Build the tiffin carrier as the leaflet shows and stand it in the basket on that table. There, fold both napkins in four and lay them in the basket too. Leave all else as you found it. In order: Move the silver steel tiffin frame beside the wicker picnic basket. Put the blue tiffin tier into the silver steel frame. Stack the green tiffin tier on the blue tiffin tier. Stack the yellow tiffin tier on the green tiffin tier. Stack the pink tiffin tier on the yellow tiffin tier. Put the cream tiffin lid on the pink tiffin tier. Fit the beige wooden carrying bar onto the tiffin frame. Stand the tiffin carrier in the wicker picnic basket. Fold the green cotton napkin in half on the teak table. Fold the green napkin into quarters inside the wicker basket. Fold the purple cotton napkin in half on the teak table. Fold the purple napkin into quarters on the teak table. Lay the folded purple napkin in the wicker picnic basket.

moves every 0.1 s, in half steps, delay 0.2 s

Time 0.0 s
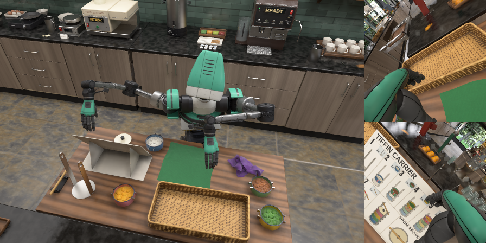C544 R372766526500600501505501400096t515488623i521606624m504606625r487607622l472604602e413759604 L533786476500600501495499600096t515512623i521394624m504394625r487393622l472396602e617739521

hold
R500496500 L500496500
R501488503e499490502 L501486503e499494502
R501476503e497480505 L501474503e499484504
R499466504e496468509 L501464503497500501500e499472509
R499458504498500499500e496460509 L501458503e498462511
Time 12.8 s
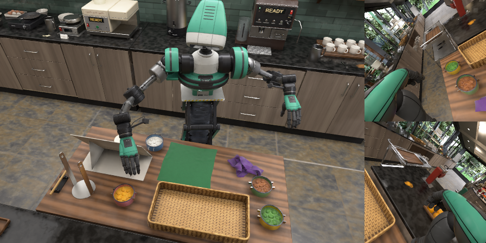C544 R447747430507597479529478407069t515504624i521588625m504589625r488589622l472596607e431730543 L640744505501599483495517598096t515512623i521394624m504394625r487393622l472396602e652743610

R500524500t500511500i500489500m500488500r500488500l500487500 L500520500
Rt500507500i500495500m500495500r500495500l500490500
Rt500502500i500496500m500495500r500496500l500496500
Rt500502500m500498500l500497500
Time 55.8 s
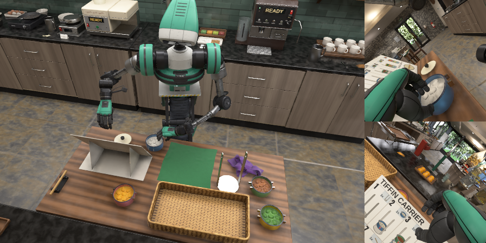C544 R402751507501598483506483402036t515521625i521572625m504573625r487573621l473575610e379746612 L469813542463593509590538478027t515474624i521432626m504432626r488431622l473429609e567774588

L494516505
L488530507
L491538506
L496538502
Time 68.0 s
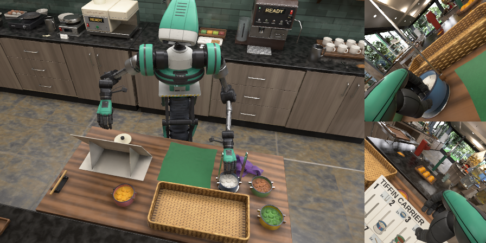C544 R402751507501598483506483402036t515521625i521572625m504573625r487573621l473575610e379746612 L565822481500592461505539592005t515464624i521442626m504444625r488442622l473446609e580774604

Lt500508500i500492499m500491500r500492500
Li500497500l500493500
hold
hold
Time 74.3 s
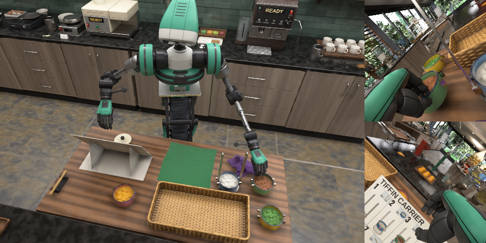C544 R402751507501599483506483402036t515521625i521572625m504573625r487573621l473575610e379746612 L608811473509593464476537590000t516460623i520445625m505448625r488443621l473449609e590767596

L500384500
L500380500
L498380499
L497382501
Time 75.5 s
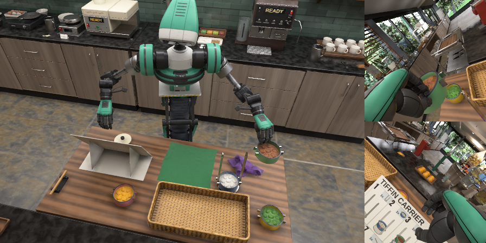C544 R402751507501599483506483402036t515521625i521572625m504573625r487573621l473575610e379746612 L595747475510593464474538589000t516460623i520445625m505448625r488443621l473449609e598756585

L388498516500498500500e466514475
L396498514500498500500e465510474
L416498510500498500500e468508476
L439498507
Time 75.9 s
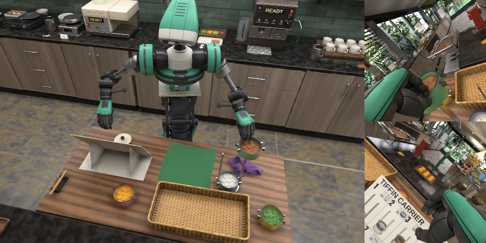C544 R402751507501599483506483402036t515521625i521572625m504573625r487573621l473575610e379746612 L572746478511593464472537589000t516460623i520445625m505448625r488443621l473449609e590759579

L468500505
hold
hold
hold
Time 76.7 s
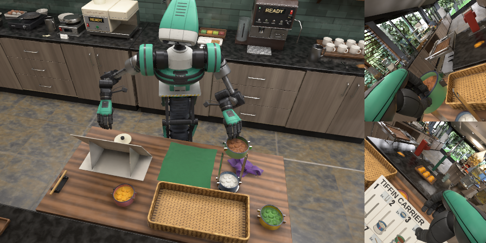C544 R402751507501599483506483402036t515521625i521572625m504573625r487573621l473575610e379746612 L561746480511593464472537588000t516460623i520445625m505448625r488443621l473449609e587760577

L502512501492508497500
L502516501492508497500
L500526500494506498500
L500534500497504498500t500467482
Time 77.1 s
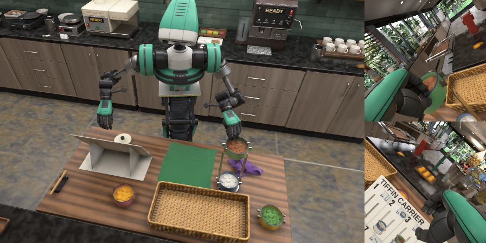C544 R402751507501599483506483402036t515521625i521572625m504573625r487573621l473575610e379746612 L561748479511591461476541588000t516460623i520445625m505448625r488443621l473449609e588761581

L500540500
L500542500
L500542500
L500542500
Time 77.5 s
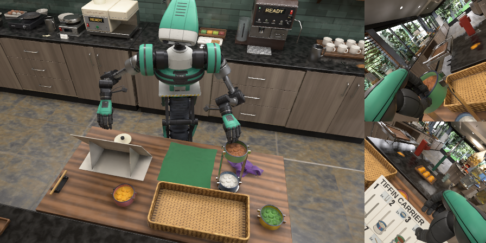C544 R402751507501599483506483402036t515521625i521572625m504573625r487573621l473575610e379746612 L561756479511591459478542588000t516460623i520445625m505447625r488443621l473449609e589764586

L499552502
L500566500
L500586500
L500598500
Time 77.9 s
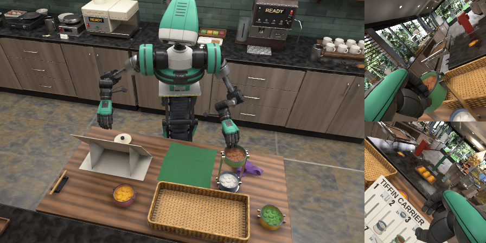C544 R402751507501598483506483402036t515521625i521572625m504573625r487573621l473575610e379746612 L561766479511591459478542588000t516460623i520445625m505448625r488443621l473449609e588766591

L500606500e492516533
L500604500
L501602498
L500594500497502501500
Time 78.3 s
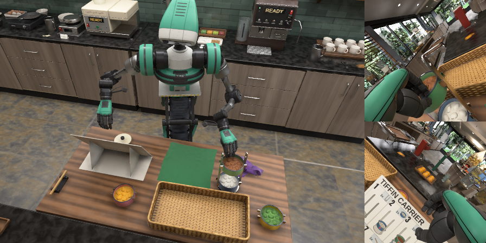C544 R402751507501598483506483402036t515521625i521572625m504573625r487573621l473575610e379746612 L561787479511591459478542588000t516460623i520445626m505448625r488443621l473449609e586770598

L500576500
L500554500
L500534500
L500524500
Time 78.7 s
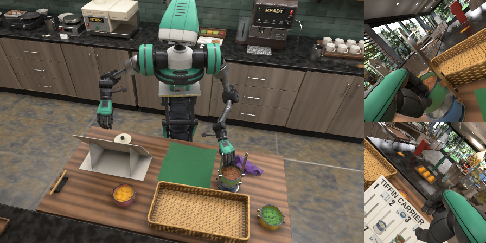C544 R402751507501598483506483402036t515521625i521572625m504573625r487573621l473575610e379746612 L561805479511590459479543588000t516460623i520445626m505448625r488443621l473449609e582773601

L500512500t499468482i499525487r500503499
hold
hold
L500502500
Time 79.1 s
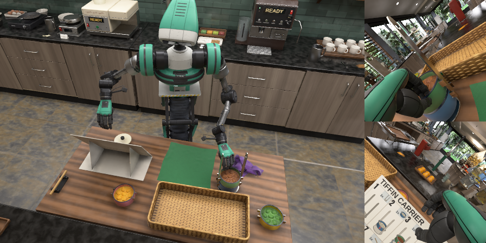C544 R402751507501598483506483402036t515521625i521572625m504573625r487573621l473575610e379746612 L561810479511590458479543588000t516460623i520445626m505448625r488443621l473449609e581773601

Lt499475488i499519491m500509495
Lt499491497i500507498m500503499r500501500
Lt500501500i501500500m500499500r500499500l500499500
Lt501501500i502499500r500498500l500498500
Lt500502499i500499499m500498499r500498500l500497500
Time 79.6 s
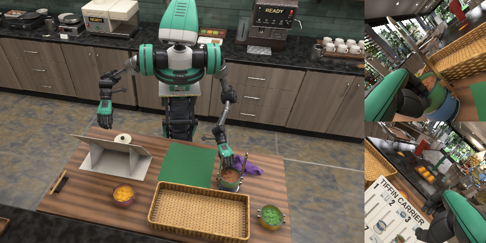C544 R402751507501598483506483402036t515521625i521572625m504573625r487573621l473575610e379746612 L561810479511590458479543588001t515461623i520444626m504447625r488443621l473449609e580773601

Lt500502500i500498500m500498500r500498500l500497500
Lt499506500i500495500m500493500r500494500l499494500
Lt499513501i501488499m500488500r500490500l499485500
Li500490499m500489500r500490501l499488501
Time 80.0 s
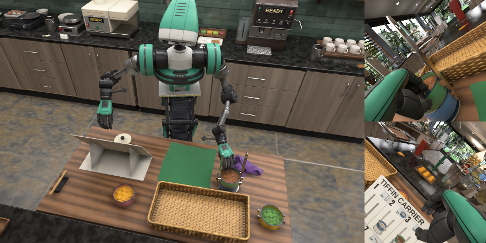C544 R402751507501598483506483402036t515521625i521572625m504573625r487573621l473575610e379746612 L561810479511590458479543588007t516464623i520441626m504443625r488439621l473445609e580773601

Lt500507501i500494500r500495501l500491501
Ll501494500
Lm500499500
hold
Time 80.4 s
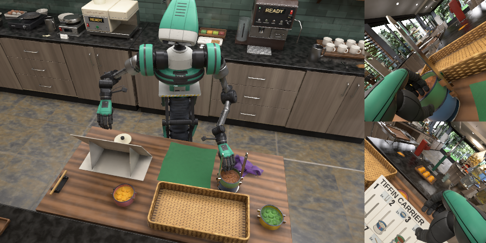C544 R402751507501598483506483402036t515521625i521572625m504573625r487573621l473575610e379746612 L561810479511590458479543588028t515475624i521431626m504432625r488431622l472432610e580773601

hold
L499476502
L498452506e520490499
L494440530
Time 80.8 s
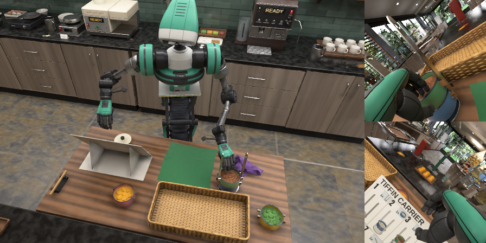C544 R402751507501599483506483402036t515521625i521572625m504573625r487573621l473575610e379746612 L561808479511590458479543588028t515475624i521431626m504432625r488431622l473429609e581773601

L487440559
L480434576
L479424577
L486408556
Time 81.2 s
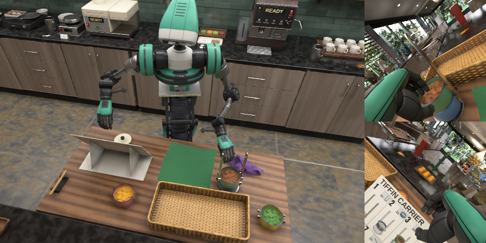C544 R402751507501599483506483402036t515521625i521572625m504573625r487573621l473575610e379746612 L559795489511590458479544587028t515475624i521431626m504432625r488431622l473429609e586771608

L491394530e522486489
L496386509503500499500e519486462
L502384501e512488447
L508384496e510486439
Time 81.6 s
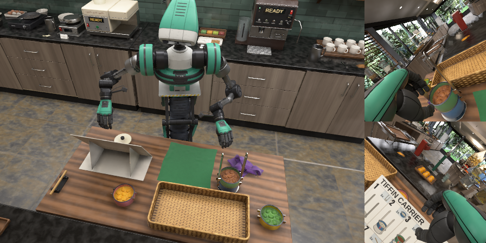C544 R402751507501598483506483402036t515521625i521572625m504573625r487573621l473575610e379746612 L557774497511590458479543588028t515475624i521432626m504432625r488431622l473429609e590769608

L514386493500504500500
L533394479502508501500
L552410466503514499500
L574434451504520501500
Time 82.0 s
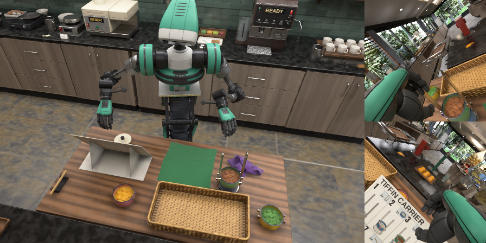C544 R402751507501598483506483402036t515521625i521572625m504573625r487573621l473575610e379746612 L560751495509590459481543589028t515475624i521432626m504432625r488431622l473429609e593765596

L590458443504522501500
L598482438503524502500
L599504439502524501500
L595530442502524501500
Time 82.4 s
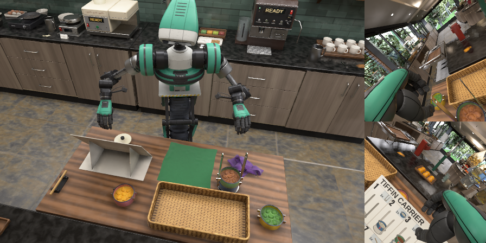C544 R402751507501598483506483402036t515521625i521572625m504573625r487573621l473575610e379746612 L577742484503592461495539592028t515475624i521432626m504432625r488431622l473429609e600756589

L585554446502520501500
L564580459502516501500
L544600472500510500500
L523616484
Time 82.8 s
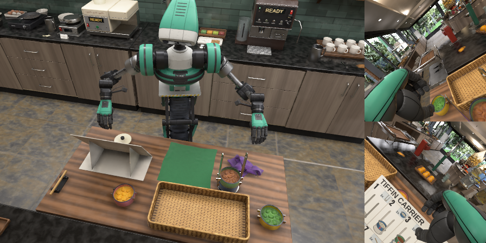C544 R402751507501598483506483402036t515521625i521572625m504573625r487573621l473575610e379746612 L593751473496593463509537592028t515475624i521432626m504432625r488431622l473429609e603752589

L509620494
L502620501
L499618502
L500618500501502498500
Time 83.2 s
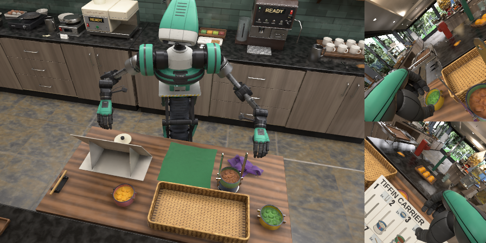C544 R402751507501598483506483402036t515521625i521572625m504573625r487573621l473575610e379746612 L596775471495593463511538592028t515475624i521432626m504432625r488431622l473429609e600758593

L501616498
L500614500500500500500
L500606500
L502584501
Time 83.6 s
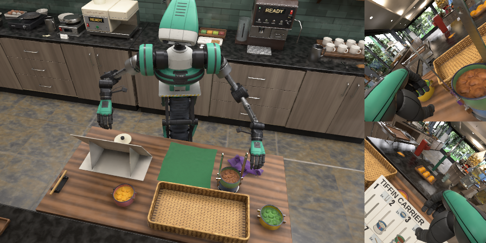C544 R402751507501598483506483402036t515521625i521572625m504573625r487573621l473575610e379746612 L596800471495593463512537592028t515475624i521432626m504432625r488431622l473429609e595762594

L500558500
L500530500
L500512500
hold
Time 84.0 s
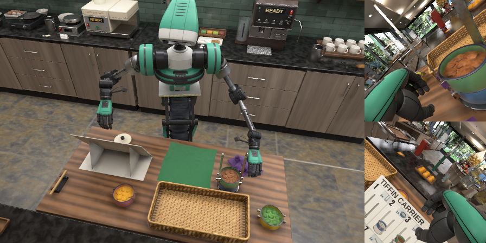C544 R402751507501598483506483402036t515521625i521572625m504573625r487573621l473575610e379746612 L596813471495593463511537592028t515475624i521432626m504432625r488431622l473429609e592764593

hold
hold
B502506496
B505517490
B508530483
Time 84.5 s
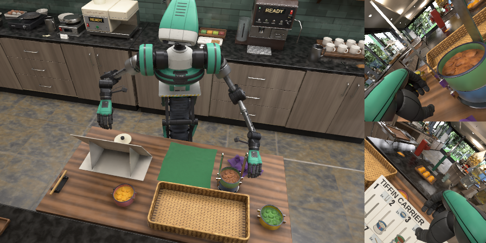C544 R402751507501598483506483402036t515521625i521572625m504573625r487573621l473575610e379746612 L596813471495593463511537592028t515475624i521432626m504432625r488431622l473429609e593764592

B511540478
B515550472
B518557467
B519561464
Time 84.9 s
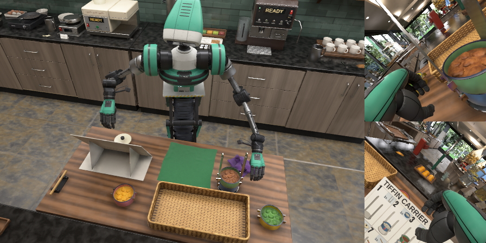C544 R410751509500598483501483402036t515521625i521572625m504573625r487573621l473575610e396746615 L602813463493593463516537591028t515475624i521432626m504432625r488431622l473429609e607764582

B519563463
B519563463
B518560465
B517555469
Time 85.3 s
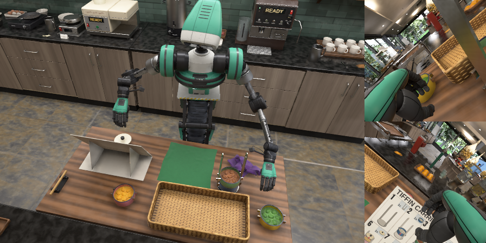C544 R426751511498598483490483402036t515521625i521572625m504573625r487573621l473575610e423746619 L612813446489593464526537589028t515475624i521432626m504432625r488431622l473429609e630764564

L497498501 B514547473
B511537478
B507525485
B504513493
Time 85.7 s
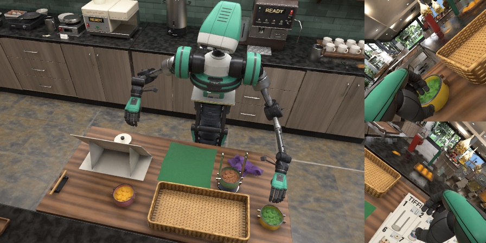C544 R440750512496599483482483403036t515521625i521572625m504573625r487573621l473575610e443746620 L620814430486593465533537587028t515475624i521432626m504432625r488431622l473429609e645764548

hold
hold
hold
hold
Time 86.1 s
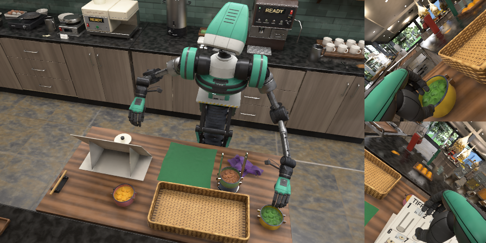C544 R442751512496598483480483404036t515521625i521572625m504573625r487573621l473575610e447746620 L620813427486593466535537586028t515475624i521432626m504432625r488431622l473429609e648764545

hold
L503520499
L499538502
L496546502
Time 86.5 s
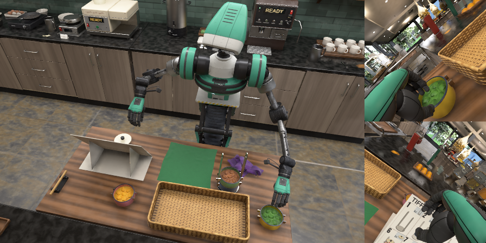C544 R443751512496599483480483404036t515521625i521572625m504573625r487573621l473575610e447746619 L621814427486593465535537586028t515475624i521432626m504432625r488431622l473429609e648764545

L500538500
L500524500
L502510501
hold
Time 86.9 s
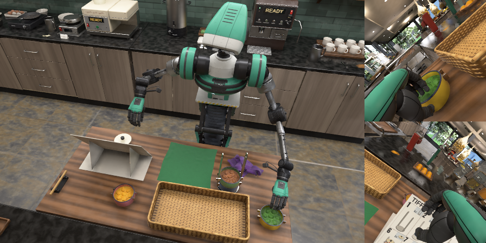C544 R442751512496598483480483404036t515521625i521572625m504573625r487573621l473575610e447746620 L620822427486593466535537586028t515475624i521432626m504432625r488431622l473429609e645765544

hold
Lt500497500i500504500m500502500r500503500l500502500
Lt500495500i500506500m500504500r500506500l500505500
Lt500495500i500506500m500504500
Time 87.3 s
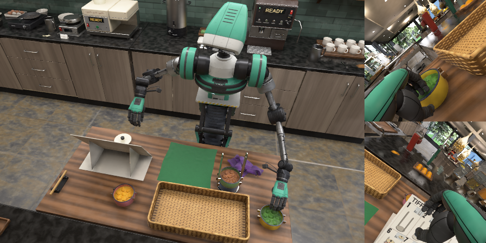C544 R442751512496598483480483404036t515521625i521572625m504573625r487573621l473575610e447746620 L620823427486593465535538586028t515475624i521432626m504432625r488431622l473429609e645765544

Lt500496500i500506500m500504500r500506500l500505500
Lt500496500i500506500m500504500r500506500l500505500
Lt500496500i500506499m500504500r500506500
Lt500496500i500507499m500504500r500501499l500505500
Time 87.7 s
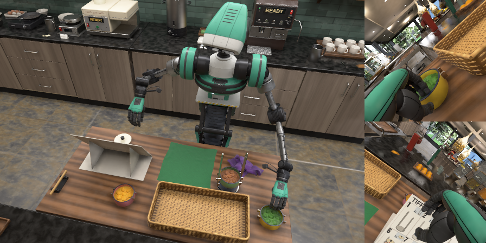C544 R442751512496598483480483404036t515521625i521572625m504573625r487573621l473575610e447746620 L620823427486593465535537586016t515470624i521439626m504437625r488438622l473435609e645765544

Lt500496500i500506500m500504500l500505500
Lt500496500m500504500l500505500
Lt500496500i500499500m500504500l500505500
Lt499499500m500504500l500505500
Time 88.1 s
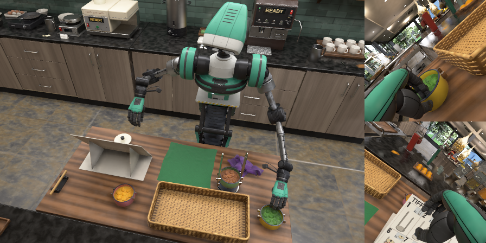C544 R442751512496598483480483404036t515521625i521572625m504573625r487573621l473575610e447746620 L620823427486593465535537586006t515465624i521445626m504442625r488440621l473441609e645765544

Lt499501500m500505500
Lm500505500
Lt501490497i500506498m500501499l500502500
Lt503475490i499514495m500504497r500502499
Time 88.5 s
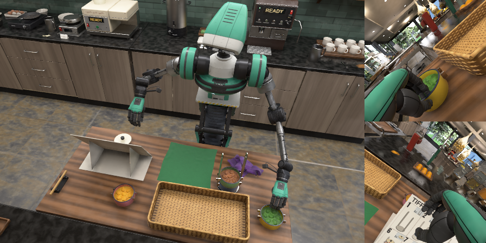C544 R442751512496598483480483404036t515521625i521572625m504573625r487573621l473575610e447746620 L620823427486593465535537586004t515465625i521444626m504447626r488439621l473447609e645765544

Lt505463481i499520491m500508494r500504499
Lt505462478i499521489m501511493
Lt505464480i499522489r501505499l500501500
Li500523488
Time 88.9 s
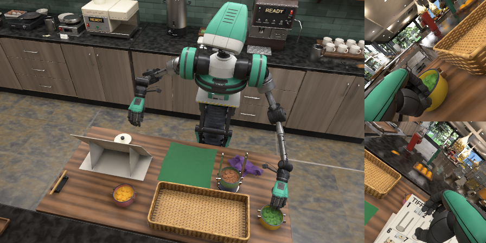C544 R442751512496598483480483404036t515521625i521572625m504573625r487573621l473575610e447746620 L620823427486593466535537586000t515459623i519446625m504446625r487441621l473448609e645765544

Lr500504499
Lm499511494
L500494500
L500472500
L500446500t503466480i498524488r501505498
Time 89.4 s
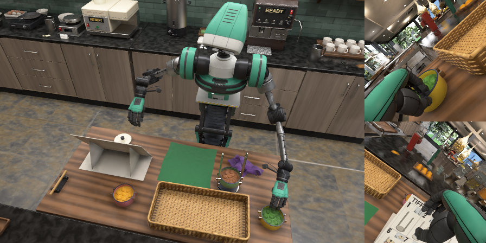C544 R442751512496599483480483404036t515521625i521572625m504573625r487573621l473575610e447746620 L620823427486593466535537586000t517459623i521445625m505447624r487442621l473449609e645765544

L500422500
L499408502
L500396500
L500390500
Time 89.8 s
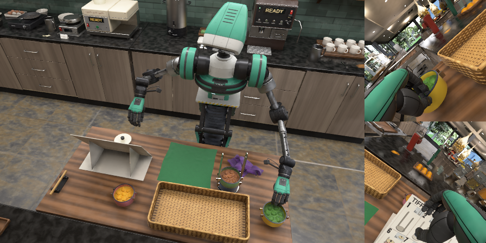C544 R442751512496599483480483404036t515521625i521572625m504573625r487573621l473575610e447746620 L620809427486593466535537586000t517458623i521445626m505447624r488442621l473449609e650763546

L500384500
L499384502t502467481i498525487m500511495
L497384501
L496386502
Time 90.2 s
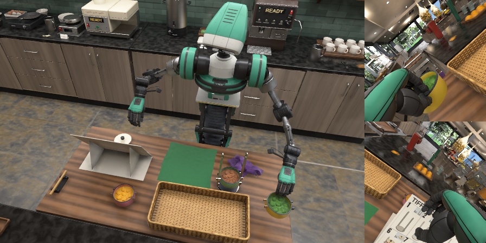C544 R442751512496599483480483404036t515521625i521572625m504573625r487573621l473575610e447746620 L620786427486593466535537586000t517458623i521445626m505447625r488442621l473449609e655759545

L488386507
L475392515
L457400524
L441412533
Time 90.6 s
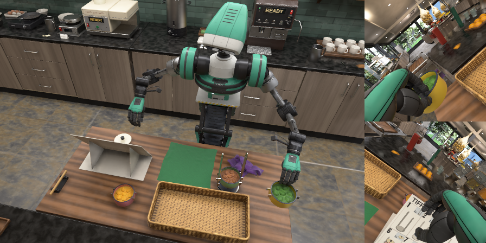C544 R442751512496599483480483404036t515521625i521572625m504573625r487573621l473575610e447746620 L618763429486593466535537586000t517458623i521445626m505447625r488442621l473449609e658754541

L423432542t501467481
L411452549
L405472551
L402486552
